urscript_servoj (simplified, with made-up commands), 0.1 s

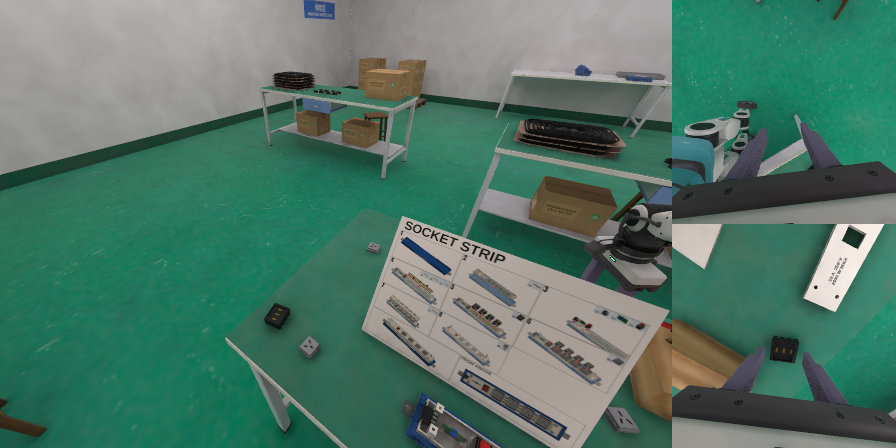R joints 81 69 -117 34 -69 66 -105, 365 -754 846, -5 -13 -99, 93 -37 0, 69. L joints 114 75 -90 119 107 -107 -27, 350 340 1108, 0 0 -100, 96 27 0, 61. Torso joints 408. Base. Camera 154 -21 1390, 77 -19 -61, -24 -97 0
right: servoj([1.4146, 1.2049, -2.0426, 0.5869, -1.2119, 1.1560, -1.8326])
right: rq_move(118)
left: servoj([1.9884, 1.3066, -1.5678, 2.0817, 1.8717, -1.8673, -0.4720])
left: rq_move(134)
set_torso([0.408])
set_base([0.000, 0.000, 0.0000])

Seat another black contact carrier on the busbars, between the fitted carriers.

right: servoj([1.4161, 1.2078, -2.0439, 0.5934, -1.2158, 1.1532, -1.8277])
set_base([0.000, 0.000, -0.0002])
